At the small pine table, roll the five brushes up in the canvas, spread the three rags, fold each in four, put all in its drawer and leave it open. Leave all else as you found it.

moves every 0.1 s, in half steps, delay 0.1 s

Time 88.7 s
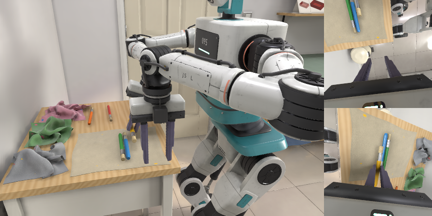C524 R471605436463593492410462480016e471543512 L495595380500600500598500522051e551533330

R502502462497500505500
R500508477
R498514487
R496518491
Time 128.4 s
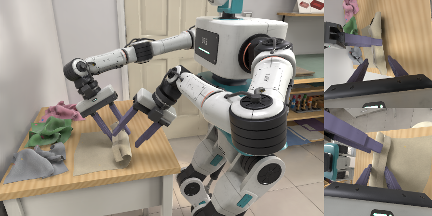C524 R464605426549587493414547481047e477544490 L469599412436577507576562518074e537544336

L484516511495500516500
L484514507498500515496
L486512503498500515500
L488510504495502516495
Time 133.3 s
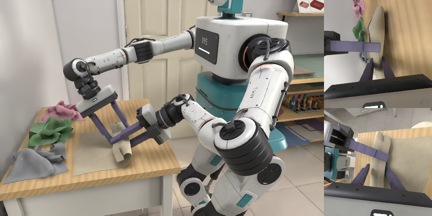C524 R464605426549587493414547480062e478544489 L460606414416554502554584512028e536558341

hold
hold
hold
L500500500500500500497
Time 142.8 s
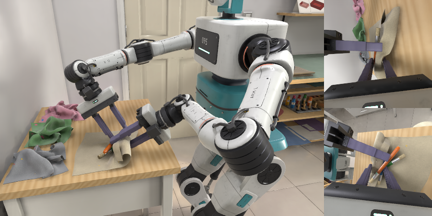C524 R465607426549587493414547480045e477545490 L460606414416554502553584512034e536558341

L502500501501500498500
L504500500500500496500
L509500501502500492500
R498498499500500500497 L509500501502500489506
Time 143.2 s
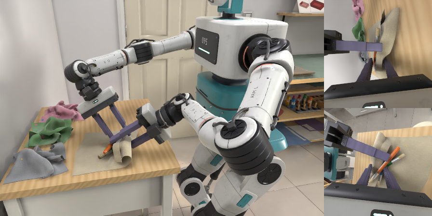C524 R465607426549587493414547480044e477545490 L461606414417556503555582513039e536557341

R498496499500500500508 L509500501503500488500
L509500501503500488505
R498498499 L512502500503500488500
R497496501 L512500500503500488506
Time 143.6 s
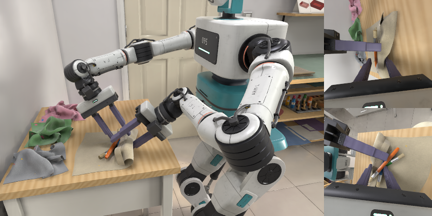C524 R464606426549587493414547480044e477544490 L463606414422563504563577514050e535555340

R497496501 L512500500502500485500e493478496
R497494501 L513500501503500483507
R497492501499500502497 L516500500503500483500
R496490502500500504500 L517500499503500483507
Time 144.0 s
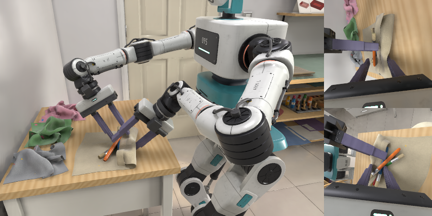C524 R464605426549587493414547480042e477544490 L466606415430571506571569516063e534551339

R495486504500500507500 L514500499503500483500
R494484506499500509508 L513500498506500483505
R493482508497500510497 L514500497504500481500
R494480510497500510500 L510496495503500483504
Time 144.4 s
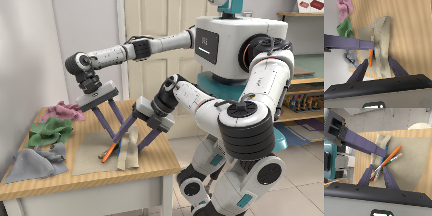C524 R463602427543590492411541480039e475542494 L469606414440580508579558518075e535548338

R494480510497500512500 L509492494503500483500
R494480510497500512508 L511486490503500483504
R494478513497500512500 L510478487504500486500
R492478516497500512500 L509472485504500486500
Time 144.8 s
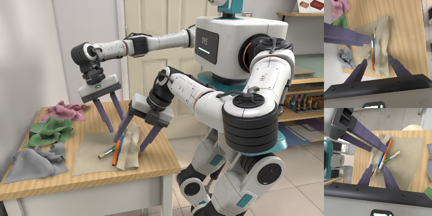C524 R461597429535593490408532479037e472540502 L472604412451586510586547519083e535544337

R490476520498500515497 L508470484503500483500
R490474524499500518500 L505470480504500479500
R489472526498500520500 L503468476503500476500
R489474526498500520497 L501464471504498474505
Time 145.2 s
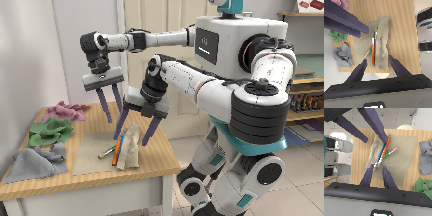C524 R459593433524596488405521479033e470537510 L473598409461591513591536520083e537538336

R489474526499500518500 L502462466504498470500
R491478523500498516497 L503462464504500467500
R492480521498498515500 L502464466504500470500
R494486517500500512497e498494520 L501470471503500476497e486480508
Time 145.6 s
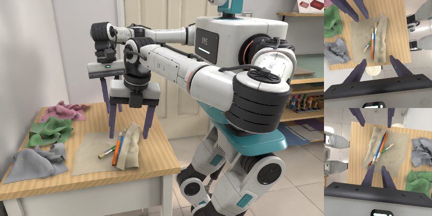C524 R457587439508599487403505478027e469533519 L473589401485598516597512522088e536533336

R495490511500500507500e499494513 L501478479501500482500e485482510
R499494506501500503497 L500488488500500488500
L501496494499500495496
R500500500500500500497 L499500497500498500508
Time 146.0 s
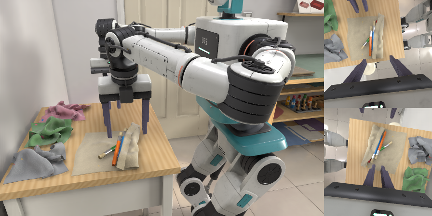C524 R456585441503599486402500478021e469532523 L474584397497598517598499522084e533530338

R500500500
R500500500500500500497 L500502500499500502500
hold
R500500500500500500497 L500500500
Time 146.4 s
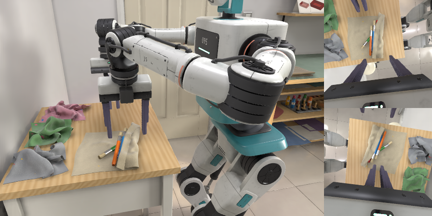C524 R456585441503599486402500478015e469532523 L474585397496598517598500522086e533530337

hold
R500500500500500500497
hold
L500500500500500500503
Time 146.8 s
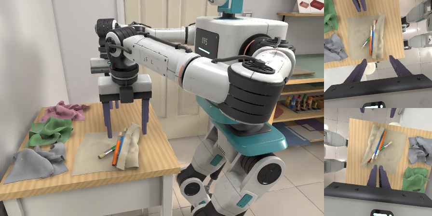C524 R456585441503599486402500478009e469532523 L474585397496598517598500522086e533530337

hold
R503502499498500499506 L497502501500502500495
R505504499494502499500 L493504500500506500500
R510510499490506497521 L486508503497512501483
R515516498486508496500 L480512506496520502500
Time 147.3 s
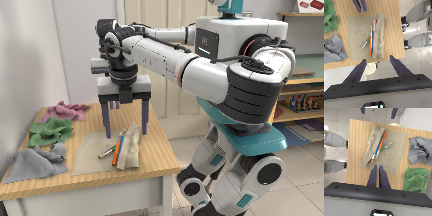C524 R457585441503599484402500479009e469533524 L473585397496598517598500520089e532530338

R521524496481508493533 L474516508496524502490
R525528494477510491500 L473518507495526504500
R526530492477510491518 L471518508495526504493
R524530491479510492500 L473518509495526504500
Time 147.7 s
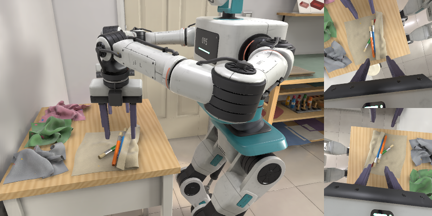C524 R461590440507595471401502485050e470539533 L468588398497599514600502503062e527532341

R521532492481508493511 L474522512493528503492
R520532491484506492500 L474524517493532503500
R515530490487504494500 L471526520492534502492
R509530489 L470528522492534502500
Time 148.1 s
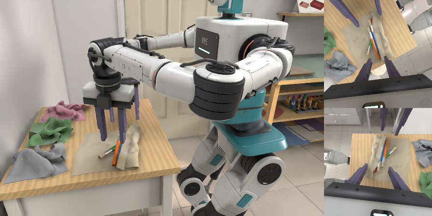C524 R465596439509590458401505490079e473548541 L462592401498599511599504484047e521533346

R505530489498502499500 L470528522492534502494
R503532488 L473530521490534501500e469502535
R504532486500500500504 L476530520490530501496e473502533
R504532486 L480528518493526500500e478506529
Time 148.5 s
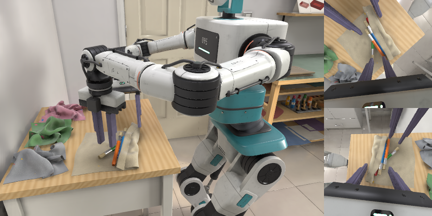C524 R467603436510588454401507492079e474552540 L455599406500600504589502455033e513535355

R503532488 L485528514496520500500e484512523
R502526489 L489524510497510501500e492510514
R502520492500500500504 L496526507499504502500e496512507
R500514496500500500497 L499528506e498510503
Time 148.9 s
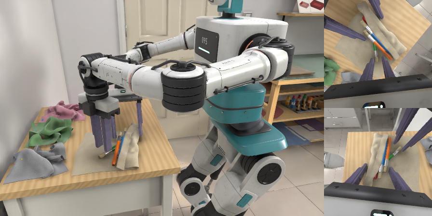C524 R468610433510588454401507492083e474555538 L452605409501600500582499442029e508537360

R499508497 L498526503500500500503
L498522503
L501522503
L499516502500500500496
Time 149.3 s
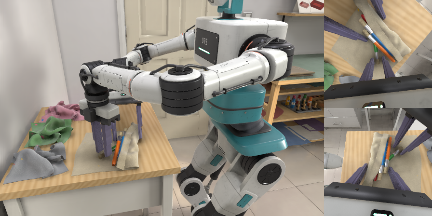C524 R468612432510588454401507492080e474556537 L451610410500600500581500442030e508539361

L499508502
L500504500
L500502500502500501506
hold
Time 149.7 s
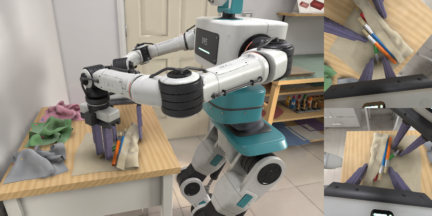C524 R468612432510588454401507492080e474556537 L451614410500600500581499441028e508540362

L500498500500500500500
hold
hold
hold
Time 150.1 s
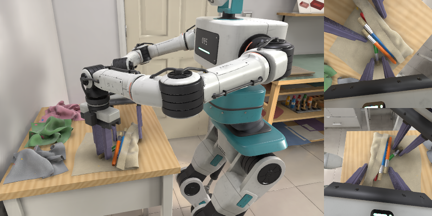C524 R468612432510588454401507492080e474556537 L451613410500600500581500441028e508540361

R500502500501500498497 L500500500500500500497
R500500500501500498496 L500500500500500500496
R497500501500500500508 L500500500500500500508
R496500500
R496500500500500500497 L500500500500500500497
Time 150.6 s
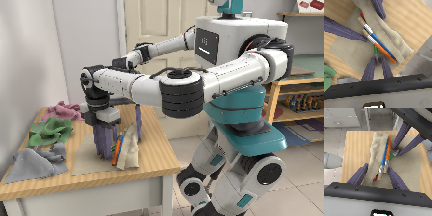C524 R468612432510588454401507492076e474556537 L451613410500600500581500441024e508540361

R497500498
hold
L500500500500500500497
R500500500500500500497
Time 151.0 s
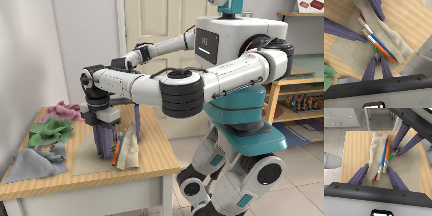C524 R467612432510588454401507492073e474556537 L451613410500600500581500441021e508540361

L500500500500500500497
R500500500500500500497
L500500500500500500497
R500500500500500500497
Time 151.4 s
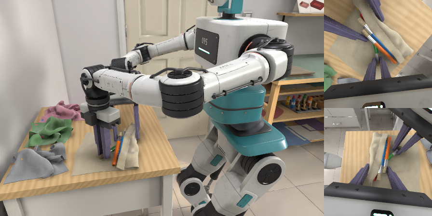C524 R467612432510588454401507492067e474556537 L451613410500600500581500441014e508540361

hold
R500500500500500500497
hold
R500500500500500500497
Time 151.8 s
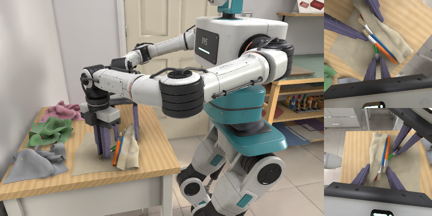C524 R467612432510588454401507492061e474556537 L451613410500600500581500442014e508540361

L498500499
R500500500500500500497 L498500496
L495500492
L493500489
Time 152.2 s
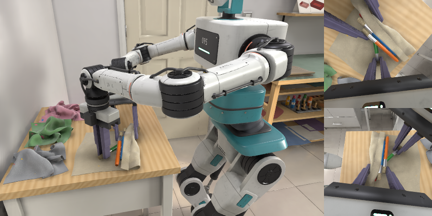C524 R467612432510588454401507492057e474556537 L451613410500600500581500441014e508540361

L489500487
L485500482
L485500479
L485500479
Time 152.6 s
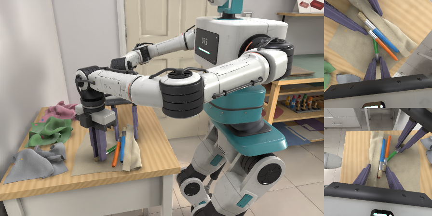C524 R467612432510588454401507492056e474556537 L448613406500600500581500441014e508540361

L486500477
L486500477
L487500478
L487500478500498500500
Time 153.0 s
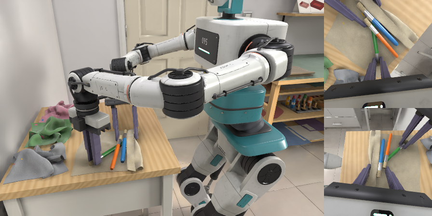C524 R467612432510588454401507492056e474556537 L445613401500600500581500442014e508540361

L487500478500494500500
L488500477500490500500
L488500474499490502500
L488500474499488502500
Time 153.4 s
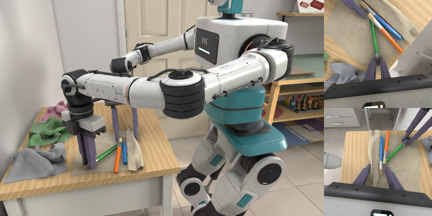C524 R467612432510588454401507492056e474556537 L443613396500600500584500446014e508540361

L489500475500486500500
L492500479500486500500
L493500481500488500500
L494500487500492500500
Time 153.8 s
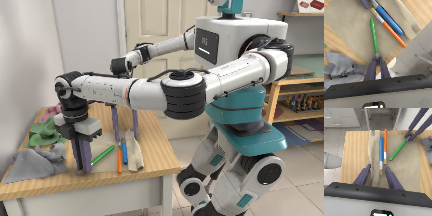C524 R467612432510588454401507492056e474556537 L441613391500600500589500454014e509540360

L497500493
L499500497500498500500
hold
hold
